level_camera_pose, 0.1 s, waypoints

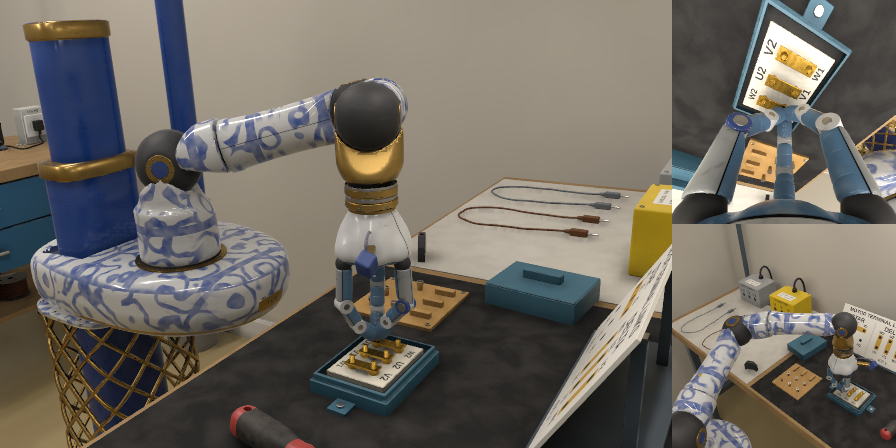R 31 353 688, 1 100 -1, -80 1 61, 0, tips 0 -5 145, 6 4 146, -7 5 145. Base. Camera 402, -2 31 95, 100 5 0
R508588422501600499420501561000t500500500i500500500m500500500 B500500500

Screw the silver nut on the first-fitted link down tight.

R508590422500600499459501591000t500506497i490494495m508495496 B499500500
